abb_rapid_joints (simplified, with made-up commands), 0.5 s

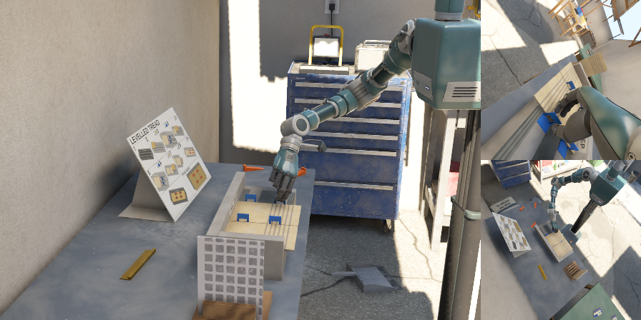R joints 19 50 -46 101 77 -42 -73, 462 -128 106, 35 4 -94, 2 100 5, 18, tips 15 30 125, 24 63 125, 6 63 125, -10 40 65, -21 39 58. Torso joints 875. Base. Camera 722 1597 809, -8 -94 -32, -100 8 1
MoveAbsJ [18.6,49.9,-46.0,100.6,76.9,-42.4,-72.9], v10, fine, tool0;
g_MoveTo 18.3;
Set_thumb [14.9,30.0,124.7];
Set_index [23.9,63.2,125.3];
Set_middle [6.2,63.4,125.5];
Set_ring [-9.8,40.0,64.5];
Set_little [-21.2,39.3,58.3];
Set_torso [874.5];
Set_base [0.0,0.0,0.0];

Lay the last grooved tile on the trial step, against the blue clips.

MoveAbsJ [20.0,50.2,-45.9,103.5,75.2,-44.3,-68.9], v30, fine, tool0;
g_MoveTo 35.6;
Set_thumb [14.9,21.0,124.7];
Set_index [23.9,72.2,125.3];
Set_middle [6.2,72.4,125.5];
Set_ring [-9.9,40.4,66.0];
Set_little [-21.3,39.2,59.6];
Set_base [0.0,-0.1,0.0];
